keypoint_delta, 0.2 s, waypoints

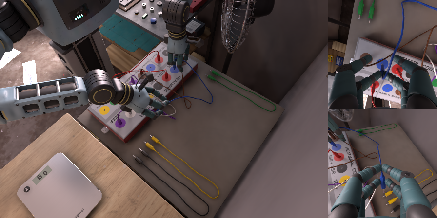R -33 605 355, 66 73 18, 41 -15 -90, 0, tips 19 -7 130, 19 5 131, -19 13 131, -19 -11 131. L 33 660 578, 6 100 -3, -34 -1 -94, 44, tips 19 30 131, 19 -30 131, -19 -8 126, -19 9 126. Base. Camera 751, -3 87 49, 100 4 0

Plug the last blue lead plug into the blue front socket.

R500500500500500500500500500t500503499i500496498m500495499r500505498 L500504500502499504499500496t500500500i500500500m500517490r500483490 B500500500
